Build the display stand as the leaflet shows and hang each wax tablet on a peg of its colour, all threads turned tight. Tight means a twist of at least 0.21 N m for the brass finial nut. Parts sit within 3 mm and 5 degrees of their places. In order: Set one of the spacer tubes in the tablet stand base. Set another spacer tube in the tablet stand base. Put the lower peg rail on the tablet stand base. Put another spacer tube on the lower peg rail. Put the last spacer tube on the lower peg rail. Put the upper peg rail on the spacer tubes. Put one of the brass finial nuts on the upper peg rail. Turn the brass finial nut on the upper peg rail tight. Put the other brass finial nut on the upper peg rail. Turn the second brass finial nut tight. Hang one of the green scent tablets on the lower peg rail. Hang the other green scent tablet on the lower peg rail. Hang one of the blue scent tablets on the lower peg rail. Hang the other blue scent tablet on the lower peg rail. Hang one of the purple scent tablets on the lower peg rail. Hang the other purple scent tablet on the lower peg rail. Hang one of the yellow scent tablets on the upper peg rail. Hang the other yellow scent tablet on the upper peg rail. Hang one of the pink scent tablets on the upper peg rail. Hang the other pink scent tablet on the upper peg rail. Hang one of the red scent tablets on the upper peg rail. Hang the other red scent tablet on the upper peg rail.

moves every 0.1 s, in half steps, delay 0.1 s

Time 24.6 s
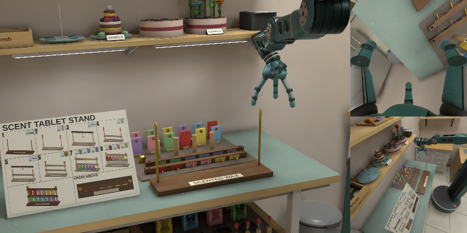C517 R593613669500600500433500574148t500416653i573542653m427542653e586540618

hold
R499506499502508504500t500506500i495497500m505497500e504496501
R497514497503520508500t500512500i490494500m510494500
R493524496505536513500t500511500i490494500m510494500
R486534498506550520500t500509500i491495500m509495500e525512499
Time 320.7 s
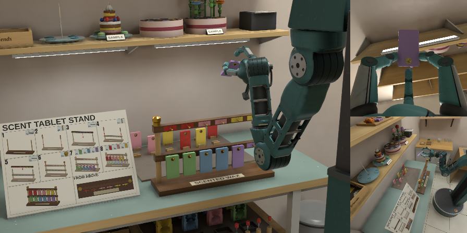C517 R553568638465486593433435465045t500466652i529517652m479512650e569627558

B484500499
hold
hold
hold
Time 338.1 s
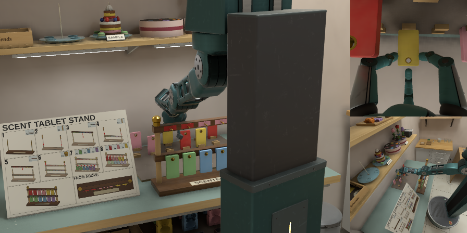C517 R486646704472559575408461496045t500466652i529517652m478513650e504589598

R500476500
R500492500
hold
hold
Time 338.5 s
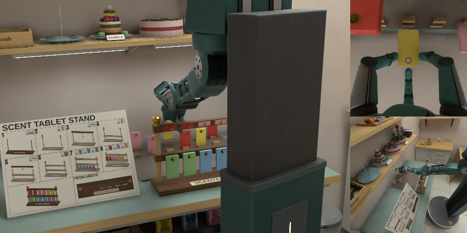C517 R486642704472562573408462498045t500466652i529517652m478512650e503589598

R500498500
R500490500e500490500
R500476500e500472500
R500458500e500462500
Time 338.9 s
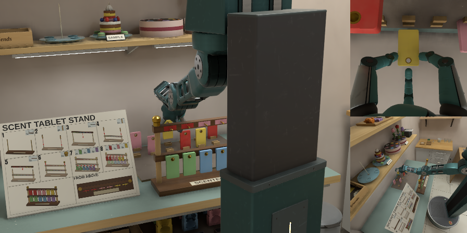C517 R486641704472562573408462498045t500466652i529517652m478512650e503588598

R501448498e501462498
R501448498e501460498
R500452500e500458500
R500458500e500458500
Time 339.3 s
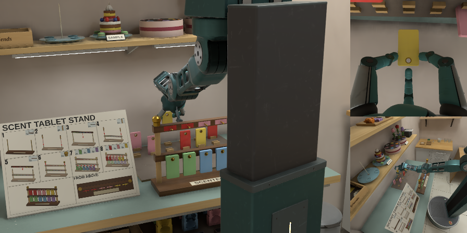C517 R486631704472562573408462498045t500466652i529517652m478512650e503580598

R498462499e500458500
R500470500e499452502
R500486500e501468503
hold
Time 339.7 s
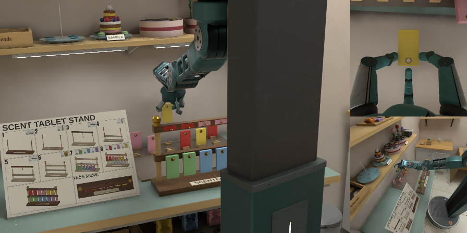C517 R486623704472562573408462498045t500466652i529517652m478512650e503570598

hold
hold
hold
R518490491498500496500
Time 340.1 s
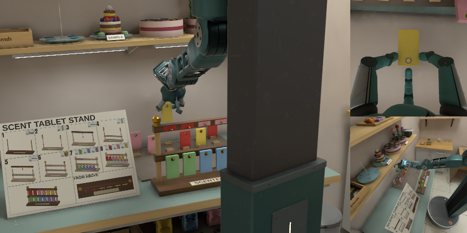C517 R486622704472562573408462498045t500466652i529517652m478512650e503569598

R542484480497500491500
R559480465496502485500
R569474455496500485500
R578468444497498483500
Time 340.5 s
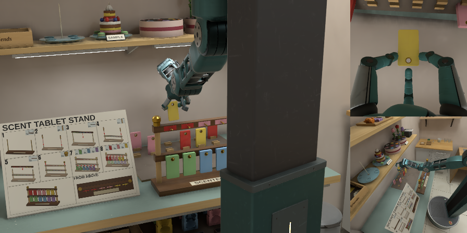C517 R494620700477566572405468499045t500466652i529517652m478512650e507578594

R589462435498498482500
R597458427501498481500
R599458427503494481500
R601458428503492481500
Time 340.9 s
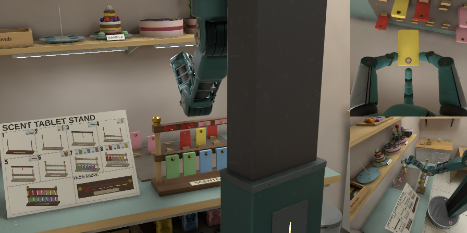C517 R513612686485569571402481498045t500466652i529517652m478512650e515592584

R603456429503490478500
R600454430504488476500
R599454431502484475500
R600454430503482473500
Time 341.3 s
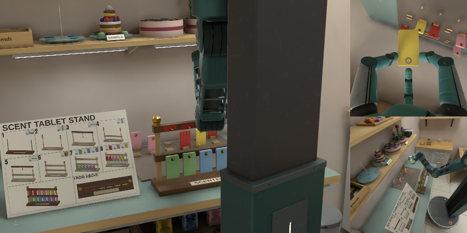C517 R535602670490569571401497490045t500466652i529517652m478512650e524601574

R599456427504482469500
R594458424504482469500
R592462420504484469500
R586474411503488471500
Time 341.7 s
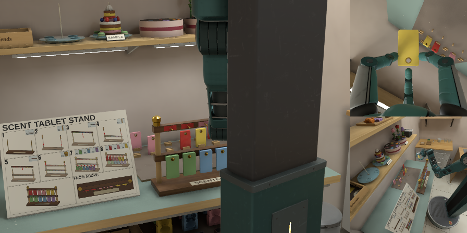C517 R557593654495569572405518476045t500466652i529517652m478512650e533606566

R577488402502492479500
R560512396501500496500
R535542394498510518500
R508566405498518542500
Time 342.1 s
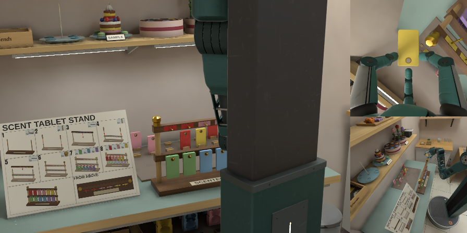C517 R574590633501568573410532472045t500466652i529517652m478512650e540611553

R483580424498526561500
R471580450499530569500
R470570477501528568500
R475554498500522558500
